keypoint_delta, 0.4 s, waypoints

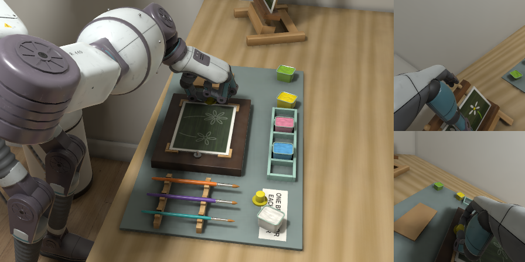R 27 746 1039, 5 99 14, 99 -3 -16, 3, tips 23 41 131, 28 72 134, 9 56 78. L 231 558 1443, 0 100 0, -96 0 29, 119, tips 21 13 152, 30 -130 154, 6 -130 154. Camera 781, -1 63 78, 100 1 0

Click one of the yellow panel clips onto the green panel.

R499507501505500499496500500t503514496i502486494m500500500 L502500501499500499499501499
